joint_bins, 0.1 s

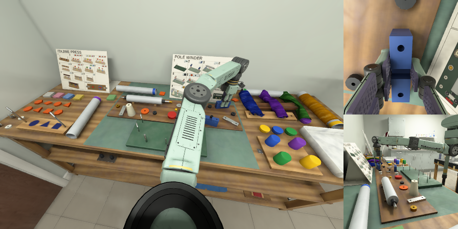R joints 6 99 96 43 80 93 35, 838 -320 50, 0 0 -100, 99 11 0, 24. Torso joints 618. Base. Head 2 45. Camera 237 3 530, 71 2 -71, 3 -100 0

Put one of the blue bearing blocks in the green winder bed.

128 129 128 128 128 129 128 0 128 128 128 128 128 128
